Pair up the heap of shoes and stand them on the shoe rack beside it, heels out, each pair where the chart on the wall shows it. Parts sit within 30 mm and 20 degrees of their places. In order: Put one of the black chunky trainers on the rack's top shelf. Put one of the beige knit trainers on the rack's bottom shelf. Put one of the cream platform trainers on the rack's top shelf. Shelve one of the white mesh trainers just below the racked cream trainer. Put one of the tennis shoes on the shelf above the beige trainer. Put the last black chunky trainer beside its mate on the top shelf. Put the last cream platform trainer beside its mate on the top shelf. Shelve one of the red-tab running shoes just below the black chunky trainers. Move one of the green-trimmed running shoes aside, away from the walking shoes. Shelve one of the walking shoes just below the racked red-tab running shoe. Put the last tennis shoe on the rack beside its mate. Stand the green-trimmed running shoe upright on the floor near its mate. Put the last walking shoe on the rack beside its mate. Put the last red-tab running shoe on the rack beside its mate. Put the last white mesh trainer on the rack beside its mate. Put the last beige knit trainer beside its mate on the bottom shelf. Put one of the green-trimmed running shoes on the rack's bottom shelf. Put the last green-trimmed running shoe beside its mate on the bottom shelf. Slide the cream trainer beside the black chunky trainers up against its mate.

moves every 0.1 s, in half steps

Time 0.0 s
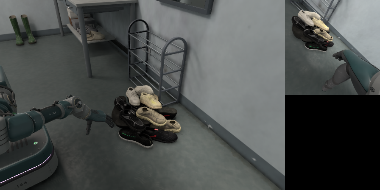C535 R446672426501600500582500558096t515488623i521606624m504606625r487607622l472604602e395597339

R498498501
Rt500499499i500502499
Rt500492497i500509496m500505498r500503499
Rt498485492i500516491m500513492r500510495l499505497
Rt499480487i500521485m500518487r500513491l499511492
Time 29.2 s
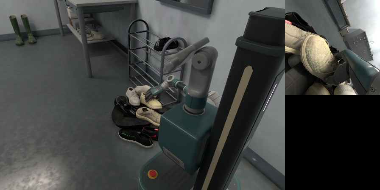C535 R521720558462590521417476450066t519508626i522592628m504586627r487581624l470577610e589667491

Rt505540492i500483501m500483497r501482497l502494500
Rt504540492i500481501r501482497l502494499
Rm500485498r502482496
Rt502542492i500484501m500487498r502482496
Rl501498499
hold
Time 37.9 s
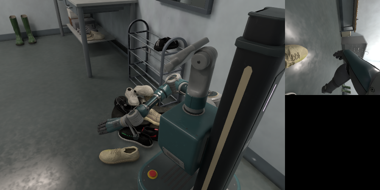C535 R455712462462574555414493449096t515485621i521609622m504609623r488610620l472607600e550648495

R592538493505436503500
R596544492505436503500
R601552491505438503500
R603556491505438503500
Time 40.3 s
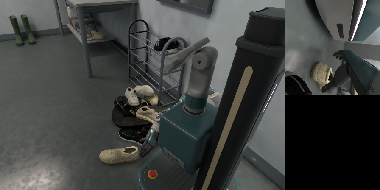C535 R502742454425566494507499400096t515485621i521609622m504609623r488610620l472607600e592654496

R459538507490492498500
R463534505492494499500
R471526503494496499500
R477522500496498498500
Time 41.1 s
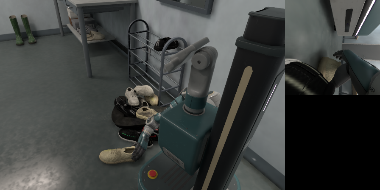C535 R490753455427566485512491401096t515485621i521609622m504609623r488610620l472607600e577665493

R483516498
R483516495
R486512496
hold
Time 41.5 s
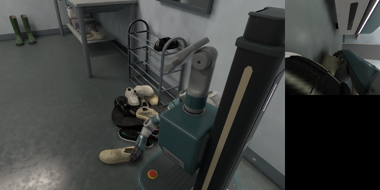C535 R486756455427566485512491401096t515485621i521609622m504609623r488610620l472607600e574668491

R498500501
hold
hold
Rt503522504i500489503m500484502r500487502l499494504
Rt504527505i501481505m500481502r499481504l498484507
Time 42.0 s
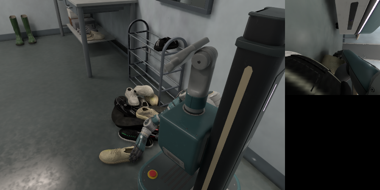C535 R486756455427566485512491401090t517496624i521602624m504600625r487602621l471603603e573668491

Rt503525503i501481504m500482501r499481503l497484507
Rt502518500i500481502m500485500r500481501l500484505
Rt502515499i500482501m500485500r501482499l502485503
Rt502518499i500481500m500484499r501482499
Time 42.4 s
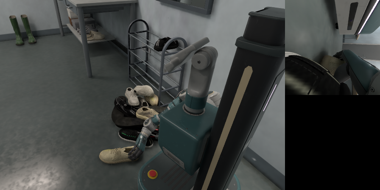C535 R486756454427566485513491401068t519503625i522586628m503586626r487585623l471581610e573668491

Rt502525499i500481499m501483498r501482498l502492500
Rt502532499i499481499m501483497r501482497l502494499
Rm501482496r501482497l502494499
Ri499481498m501482495r501482497l502493499
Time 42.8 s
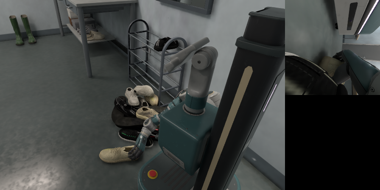C535 R486755454427566484513491401067t521499625i521582628m504581626r486579623l472574609e573668491

hold
hold
R501486507
R502468509
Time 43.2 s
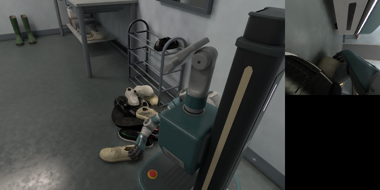C535 R486753455427567485513491401067t525497625i521581627m504578625r486576623l473571608e574667492

R499452506
R498446501t495537499m501487497r501489498l499507501
R500436500t492537499m501489497r501492498l499506501
R500436500m501490498
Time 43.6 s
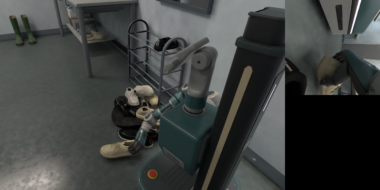C535 R487742455427567485512491401067t527497625i521581627m504577625r487575623l472575609e577660495

R500458500t491537499m500491498r501493498
hold
Rm501491499
hold
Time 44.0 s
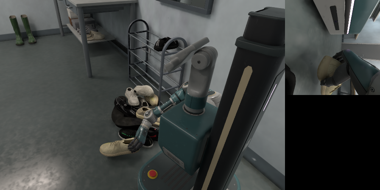C535 R486739455427567485512491401067t525498625i521581627m504578626r487576623l472575609e578656497

R500492500
R500468500
R500448500
R500458500
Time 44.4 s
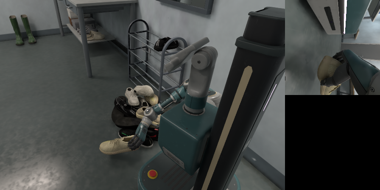C535 R486733455427567485512491401067t525498625i521581627m504579627r487576623l472575609e579653498

hold
hold
hold
B501502499
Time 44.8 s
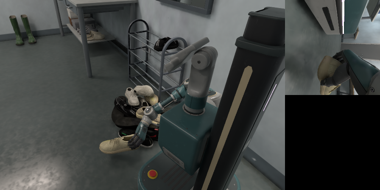C535 R486731455427567485512491401067t525498625i521581627m504579627r487576623l472575609e579652498

B503506498
B507512497
R500498500501500502500 B510519495
B514526493
